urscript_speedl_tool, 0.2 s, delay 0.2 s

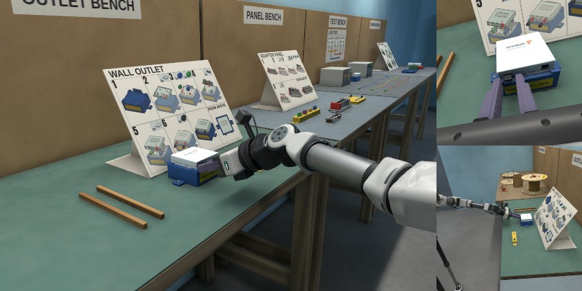R -29 289 725, -72 41 56, 61 0 79, 21. Base. Camera 1139, 0 31 95, 100 1 0

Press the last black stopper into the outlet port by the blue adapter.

speedl(in_tool([0.091, 0.134, -0.058, 0.00, -0.86, -0.01]), a=5)
rq_move(186)
set_base([0.000, 0.000, 0.00])
